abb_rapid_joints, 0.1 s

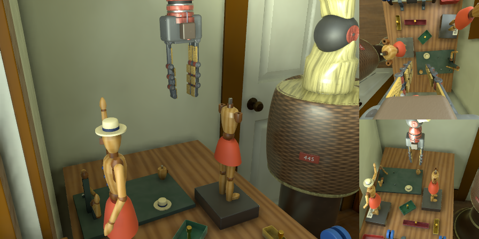R joints 31 9 27 90 1 55 -89, 510 -286 379, -1 2 -100, 84 -54 -2, 40. Torso joints 360. Base. Camera 1137 104 577, -79 -50 -36, -54 84 -1
MoveAbsJ [31.5,8.9,26.9,90.4,1.2,54.8,-89.3], vmax, fine, tool0;
g_MoveTo 39.5;
Set_torso [360.1];
Set_base [0.0,0.0,0.0];

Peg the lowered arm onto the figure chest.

MoveAbsJ [33.4,16.0,25.9,83.5,1.1,54.5,-91.2], vmax, fine, tool0;
Set_base [0.1,0.0,0.0];
